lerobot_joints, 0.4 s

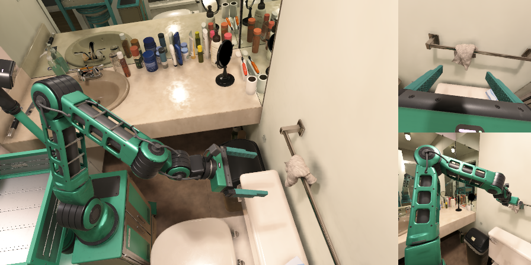R joints 107 -28 78 122 -37 -9 -171, 912 -71 1099, 88 -1 -47, -1 -100 0, 128. Camera 747 -408 1835, 0 59 -81, 99 -11 -9
{"j1.pos": 106.9, "j2.pos": -27.9, "j3.pos": 78.3, "j4.pos": 121.9, "j5.pos": -37.5, "j6.pos": -8.9, "j7.pos": -171.4, "grip.pos": 100}

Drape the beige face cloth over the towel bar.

{"j1.pos": 104.8, "j2.pos": -27.8, "j3.pos": 76.0, "j4.pos": 122.2, "j5.pos": -37.6, "j6.pos": -7.8, "j7.pos": -171.7, "grip.pos": 100}
